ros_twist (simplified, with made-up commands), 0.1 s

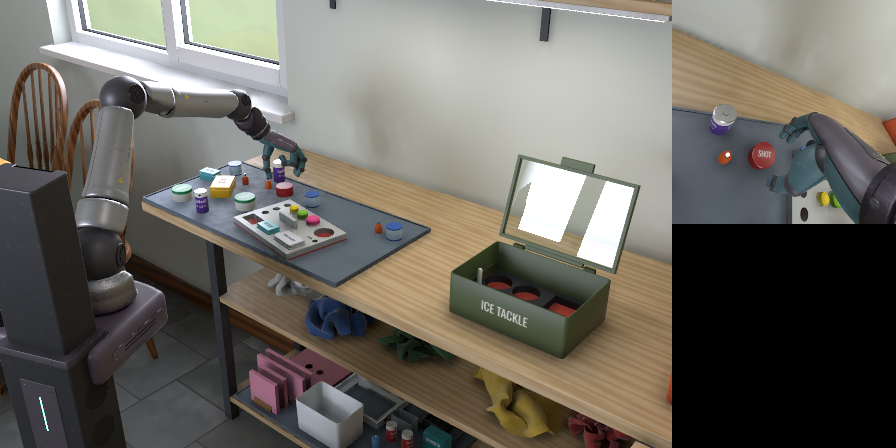R 707 -113 78, 0 0 -100, 64 -77 0, 60, tips 15 9 124, 24 84 126, 6 84 126, -10 40 66, -21 40 59. Base. Camera -1032 -972 879, 83 34 -44, 37 -93 -2

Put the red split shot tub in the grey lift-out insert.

twist: {linear: {x: 0.010, y: 0.002, z: -0.044}, angular: {x: 0.00, y: 0.00, z: 0.00}}
gripper: {position: 0.059}
thumb: {thumb_x: 0.000, thumb_y: 0.000, thumb_z: 0.000}
index: {index_x: 0.000, index_y: 0.000, index_z: 0.000}
middle: {middle_x: 0.000, middle_y: 0.000, middle_z: 0.000}
ring: {ring_x: 0.000, ring_y: 0.000, ring_z: 0.000}
little: {little_x: 0.000, little_y: 0.000, little_z: 0.000}
cmd_vel: {linear: {x: 0.000, y: 0.000}, angular: {z: 0.00}}
